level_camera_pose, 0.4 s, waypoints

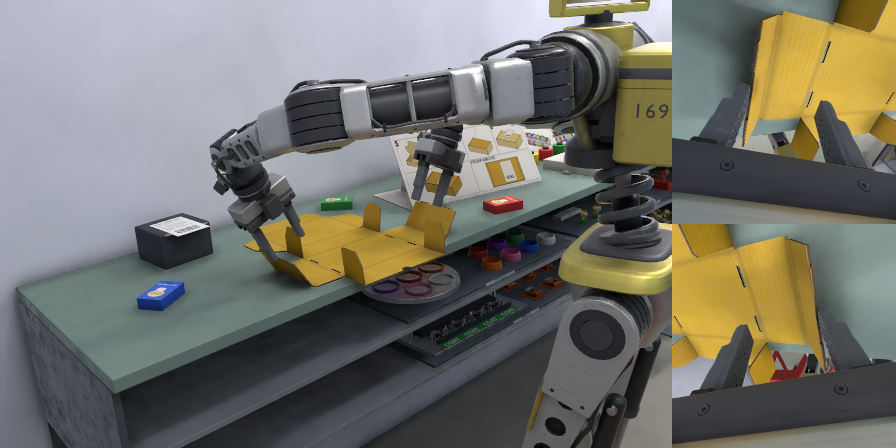R 174 411 1392, -34 91 -26, 72 42 56, 61. L -124 410 1160, 33 91 26, 72 -42 56, 61. Base. Camera 487, -2 31 95, 100 7 0
R544603598466591474572542556061 L469603540533591526572458556061 B500500500

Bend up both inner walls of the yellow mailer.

R537601593452579462562561549060 L476601545548579538562439548060
